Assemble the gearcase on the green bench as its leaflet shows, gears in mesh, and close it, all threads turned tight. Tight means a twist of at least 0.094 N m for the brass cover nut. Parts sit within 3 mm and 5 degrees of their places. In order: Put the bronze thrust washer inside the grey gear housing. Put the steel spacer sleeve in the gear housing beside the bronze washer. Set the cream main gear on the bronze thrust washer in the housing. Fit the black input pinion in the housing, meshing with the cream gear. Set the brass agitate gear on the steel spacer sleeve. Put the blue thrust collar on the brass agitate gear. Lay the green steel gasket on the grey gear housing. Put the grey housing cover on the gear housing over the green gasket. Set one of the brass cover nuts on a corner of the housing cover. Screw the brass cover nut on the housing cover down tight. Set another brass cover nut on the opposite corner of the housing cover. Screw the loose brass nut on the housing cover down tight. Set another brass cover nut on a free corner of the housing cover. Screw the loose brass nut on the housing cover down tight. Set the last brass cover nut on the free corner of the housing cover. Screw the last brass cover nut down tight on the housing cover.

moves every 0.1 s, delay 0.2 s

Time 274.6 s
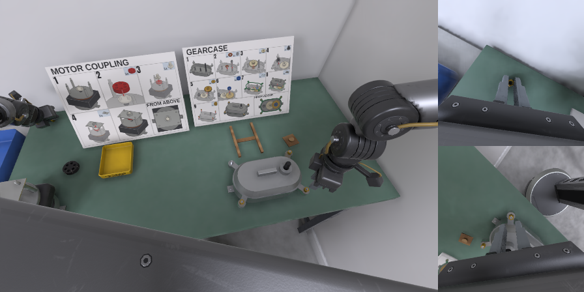C557 R569638308500600500461501408020e623542302 L319666391471579554588500547012e370577309 E511557

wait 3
L500499499
hold
hold
L500500500
hold
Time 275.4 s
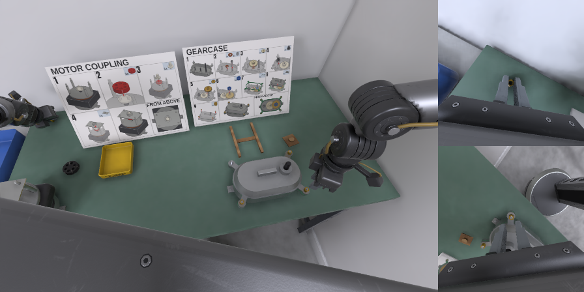C557 R569638308500600500461501408020e623542302 L319666391471579554588500547012e369576309 E511557

hold
L500486500
L501471500499500500500
L504455499498500499500
L510447499496501497500
L516442498496502496500
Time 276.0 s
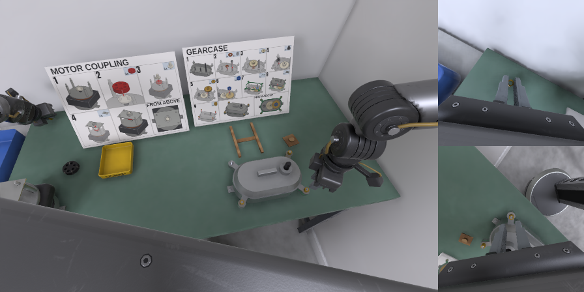C557 R569638308500600500461501408020e623542302 L319661391471579554588500547012e366571307 E511557

L521441496496503496500e482458482
L526445493496504497500e484464479
L531447490496504497500e484471478
L538453486497504498500e487479475
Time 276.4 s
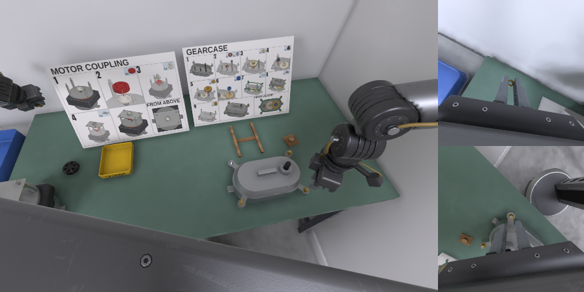C557 R569638308500600500461501408020e623542302 L324640390475582551589499546012e358555301 E511557

L544458483498505498500
L549466480499505499500
L552473479499506499500
L555481478499506500500
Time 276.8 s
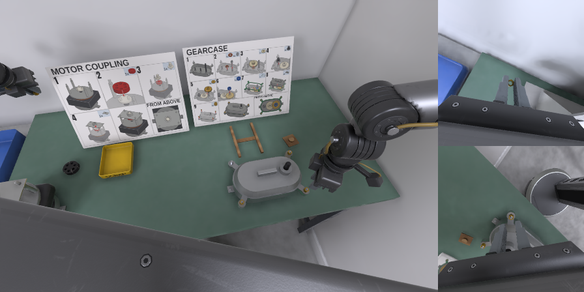C557 R569638308500600500461501408020e623542302 L340620385481584550592498540012e352545289 E511557

L557487478499507500500
L559492478499507500500
L559495478499507499500
L561498478499507499500
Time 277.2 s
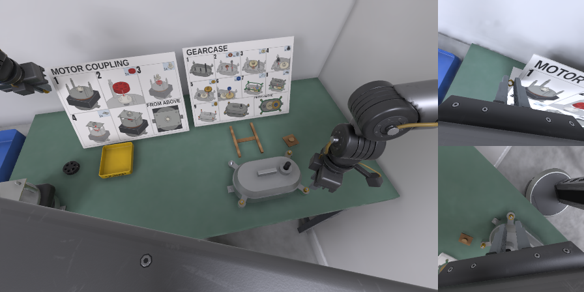C557 R569638308500600500461501408020e623542302 L359613377484584551594498533012e350545285 E511557

L561501478499508500500e507493514
L560504479499508500500e509491518
L561505480500508500500e513490525
L561506481500508500500
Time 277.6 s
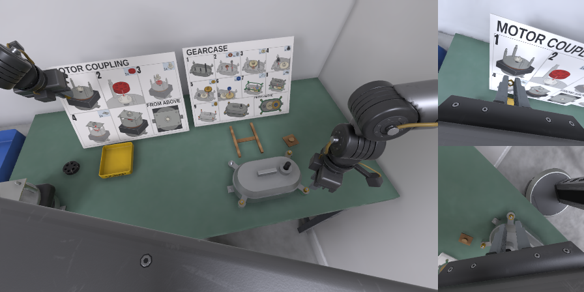C557 R569638309500600500461501408020e623542302 L382611369489585552597498524012e351544288 E511557

L561507482500509500500
L561508482499510500500
L560509482499509500500
L560509483500509500500e541490548
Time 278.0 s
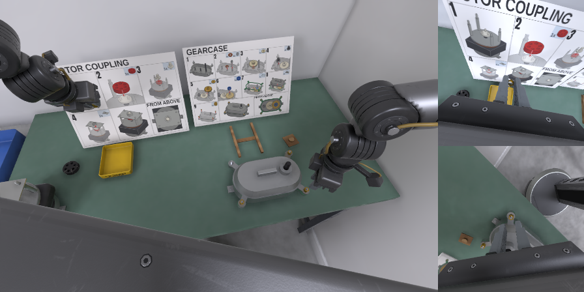C557 R569638308501600500461501408020e623542302 L406613362494584553599499513012e357540299 E511557

L561510483500510500500e550486550
L561511483500511501500e560483551
L560511483500510501500e568486549
L559511484501510500500e576486544
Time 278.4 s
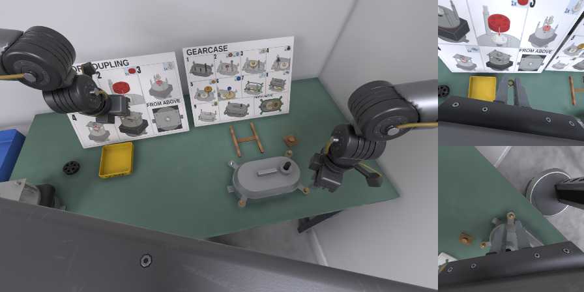C557 R569638308501600500461501408020e623542302 L429617356501584554600499500012e372536317 E511557

L560511483501511500500e584488539
L559512484501511500500e584494531
L560513483501512500500e585501524
L560514483501512500500e587499515
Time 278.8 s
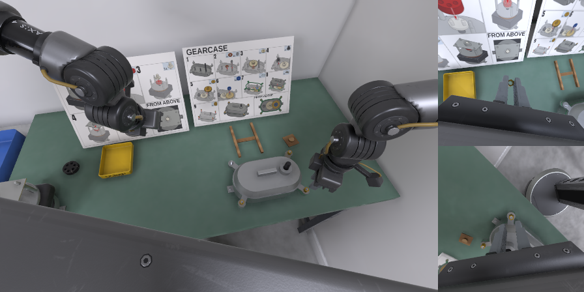C557 R569638308501600500461501408020e623542302 L452622350508584554599500486012e401531335 E511557

L560514483502512500500e584501508
L559515483502512499500e575509502
L558516481502512499500e564519499
L557517480502512498500e558523496
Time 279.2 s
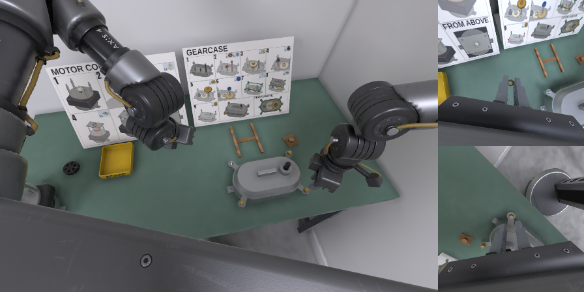C557 R569638308501600500461501408020e623542302 L476627344516583554596501471012e435530343 E511557

L555520478502512498500e553525493
L547525474503513498500
L535528471503513497500
L519520478
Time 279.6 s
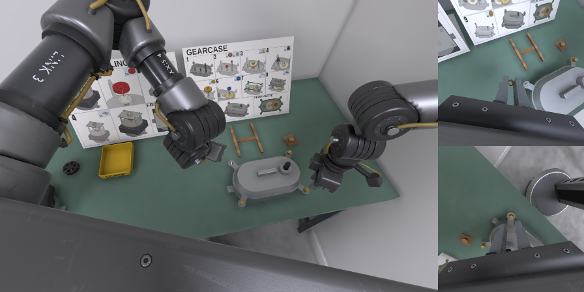C557 R569638308500600500461501408020e623542302 L499634336526581553590500456012e459538342 E511557

hold
L500500499500501500500
L499500500
hold
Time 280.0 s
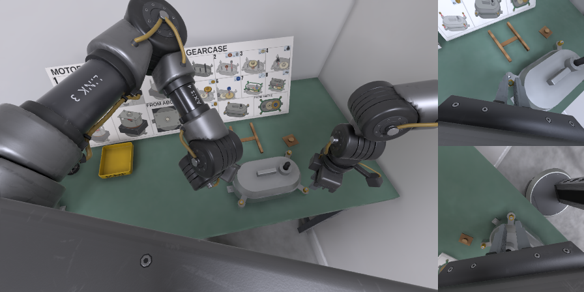C557 R569638308500600500461501408020e622542302 L508642328534579552584500446012e470548339 E511557

hold
L504503507
L508507513
L508512515
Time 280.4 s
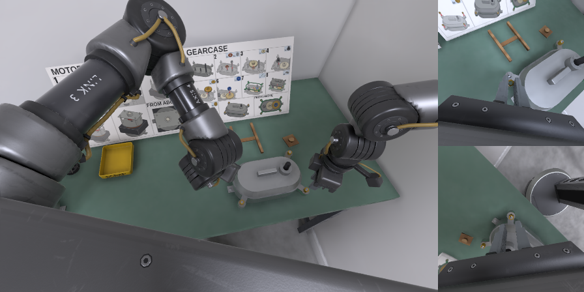C557 R569638308500600500461501408020e623542302 L508642328534579551584500445012e468549340 E511557

L506514511
L503513506
L501510502
L500509499
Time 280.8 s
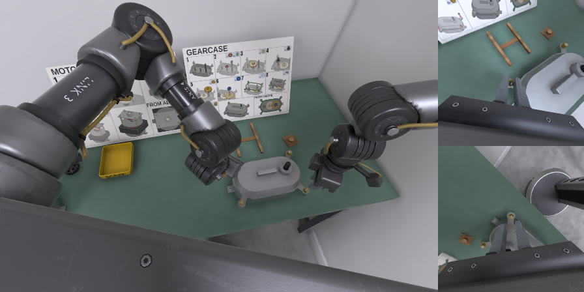C557 R569638308500600500461501408020e623542302 L511646333533579551584500445012e462553341 E511557

L500508499
L499506500
hold
L500502500500500500500
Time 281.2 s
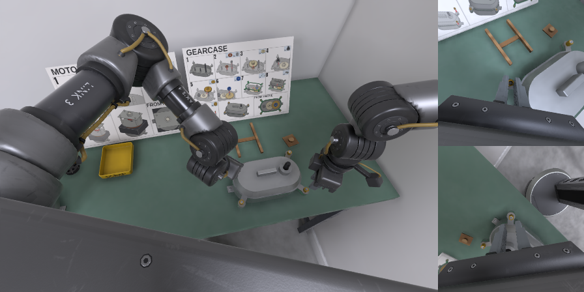C557 R569638309500600500461501408020e623542302 L511650334533579551584500445012e459557342 E511557

hold
hold
L500502500500500500510
L500502500500500500507
hold
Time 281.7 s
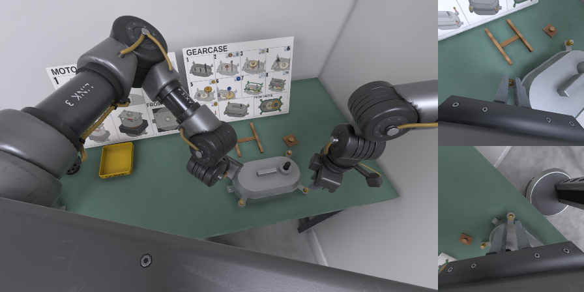C557 R569638309500600501461501408020e623542303 L511650334534579552584500445012e459558342 E511557

hold
L500500500497500502500
L500500499491500506500
L500500500486500510500
